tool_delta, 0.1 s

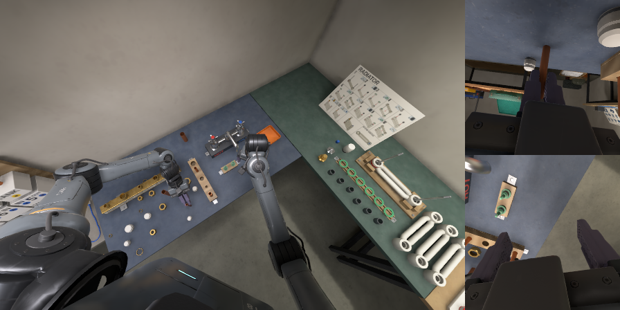R 82 711 237, 0 100 0, 93 0 -37, 94. L -240 881 74, 28 71 -65, 92 0 40, 11. Base. Head 22 69. Camera 943, 0 93 36, 100 0 0

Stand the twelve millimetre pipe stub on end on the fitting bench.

R500500500 L500500500500500500523 B500500500 E501500
